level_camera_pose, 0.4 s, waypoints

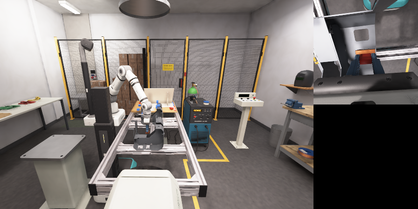R -84 561 1048, 0 100 -1, 4 1 100, 27. Base. Camera 638, 0 30 96, 100 0 0
R479640512500600499504501600027 B500500500

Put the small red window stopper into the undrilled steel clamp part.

R482648510500600499502501600000
